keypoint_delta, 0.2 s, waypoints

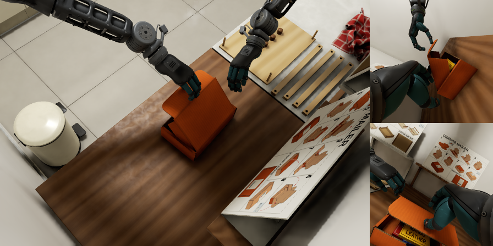R 62 884 543, 35 92 -18, 71 -38 -60, 34, tips 15 22 124, 21 71 126, 4 71 125, -13 72 121. L 237 957 612, 6 82 -57, 70 37 61, 45, tips 15 -16 125, 21 -77 125, 4 -77 126, -12 -78 121. Base. Camera 1079, 5 90 43, 100 -5 0

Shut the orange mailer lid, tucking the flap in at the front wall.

R500500500496502502503499497t500500500r500500500 L515505453472516527476508514t500500500i500500500r500500500 B500500500
